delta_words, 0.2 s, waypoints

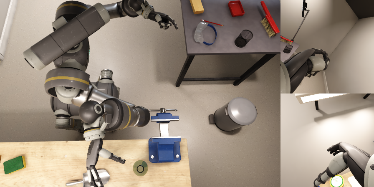R -84 614 -34, 68 37 -63, -53 -34 -78, 81, tips 13 -10 103, 18 89 104, 3 90 105, -11 90 102, -24 88 86. L 112 737 569, 21 18 -96, -98 5 -20, 0, tips 27 -66 79, 24 -92 102, 4 -33 53, -8 -31 49, -19 -31 46. Camera 1973, 0 94 34, 100 0 0

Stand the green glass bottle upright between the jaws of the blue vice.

R right 14 down 64 near 22 tipaway 9 ccw 13 tipleft 10 L right 6 down 80 near 53 tipaway 5 cw 11 tipright 7t500500500i500499500m500500501r500500501l500500501
